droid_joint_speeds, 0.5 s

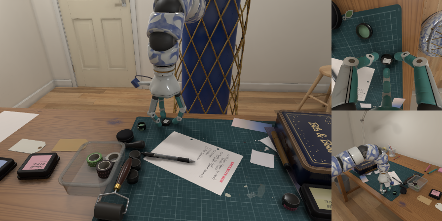R joints 17 6 -20 22 -38 -35 -156, 690 -169 22, 0 0 -100, -78 62 0, 42, tips 0 -30 146, 25 14 147, -25 14 147. Torso joints 697. Camera 1294 -92 393, -87 -11 -49, -11 99 -3

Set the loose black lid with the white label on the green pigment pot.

[0.01, 0.00, 0.00, 0.00, 0.01, 0.00, 0.01, 0.77, 0.000, 0.010, -0.001, -0.008, -0.006, -0.001, 0.009, -0.007, -0.001, 0.000]
